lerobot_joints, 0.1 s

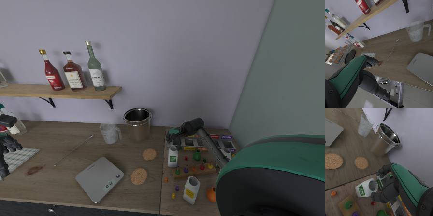R joints -6 26 19 118 32 -80 -3, 416 -377 163, 0 0 -100, 100 0 0, 55, tips 15 12 124, 24 82 125, 6 82 125, -10 40 66, -21 39 59. L joints 45 22 -19 97 23 -97 20, 572 207 321, 0 0 -100, -100 0 0, 96, tips 15 12 123, 21 -106 124, 4 -106 125, -13 -107 122, -28 -104 102. Torso joints 430. Base. Head -36 29. Camera 76 -53 656, 71 -51 -49, -58 -81 0
{"right_j1.pos": -6.5, "right_j2.pos": 25.8, "right_j3.pos": 19.2, "right_j4.pos": 117.9, "right_j5.pos": 32.1, "right_j6.pos": -79.8, "right_j7.pos": -3.4, "right_grip.pos": 57, "right_thumb_x.pos": 15.0, "right_thumb_y.pos": 12.1, "right_thumb_z.pos": 124.2, "right_index_x.pos": 23.7, "right_index_y.pos": 81.7, "right_index_z.pos": 125.2, "right_middle_x.pos": 6.3, "right_middle_y.pos": 81.7, "right_middle_z.pos": 125.1, "right_ring_x.pos": -9.7, "right_ring_y.pos": 39.8, "right_ring_z.pos": 66.4, "right_little_x.pos": -21.2, "right_little_y.pos": 39.3, "right_little_z.pos": 59.4, "left_j1.pos": 44.8, "left_j2.pos": 22.0, "left_j3.pos": -18.5, "left_j4.pos": 96.7, "left_j5.pos": 23.4, "left_j6.pos": -96.7, "left_j7.pos": 19.8, "left_grip.pos": 100, "left_thumb_x.pos": 15.0, "left_thumb_y.pos": 12.0, "left_thumb_z.pos": 123.1, "left_index_x.pos": 21.1, "left_index_y.pos": -105.7, "left_index_z.pos": 124.2, "left_middle_x.pos": 4.0, "left_middle_y.pos": -106.2, "left_middle_z.pos": 125.3, "left_ring_x.pos": -12.6, "left_ring_y.pos": -106.9, "left_ring_z.pos": 121.5, "left_little_x.pos": -28.1, "left_little_y.pos": -104.4, "left_little_z.pos": 102.2, "t1.pos": 429.6, "forward.pos": 0.0, "left.pos": 0.0, "turn_left.pos": 0.0, "pan.pos": -35.7, "tilt.pos": 28.9}

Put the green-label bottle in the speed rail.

{"right_j1.pos": -7.2, "right_j2.pos": 25.3, "right_j3.pos": 18.9, "right_j4.pos": 117.2, "right_j5.pos": 31.7, "right_j6.pos": -78.3, "right_j7.pos": -3.8, "right_grip.pos": 57, "right_thumb_x.pos": 15.1, "right_thumb_y.pos": 11.9, "right_thumb_z.pos": 124.2, "right_index_x.pos": 23.6, "right_index_y.pos": 82.1, "right_index_z.pos": 125.4, "right_middle_x.pos": 6.0, "right_middle_y.pos": 82.0, "right_middle_z.pos": 124.9, "right_ring_x.pos": -9.7, "right_ring_y.pos": 39.8, "right_ring_z.pos": 66.5, "right_little_x.pos": -20.6, "right_little_y.pos": 39.3, "right_little_z.pos": 59.5, "left_j1.pos": 44.8, "left_j2.pos": 22.0, "left_j3.pos": -18.5, "left_j4.pos": 96.7, "left_j5.pos": 23.4, "left_j6.pos": -96.7, "left_j7.pos": 19.8, "left_grip.pos": 100, "left_thumb_x.pos": 15.0, "left_thumb_y.pos": 12.0, "left_thumb_z.pos": 123.1, "left_index_x.pos": 21.1, "left_index_y.pos": -105.6, "left_index_z.pos": 124.2, "left_middle_x.pos": 4.0, "left_middle_y.pos": -106.2, "left_middle_z.pos": 125.3, "left_ring_x.pos": -12.6, "left_ring_y.pos": -106.9, "left_ring_z.pos": 121.5, "left_little_x.pos": -28.2, "left_little_y.pos": -104.4, "left_little_z.pos": 102.2, "t1.pos": 429.6, "forward.pos": 0.1, "left.pos": 0.1, "turn_left.pos": 0.0, "pan.pos": -35.6, "tilt.pos": 28.9}
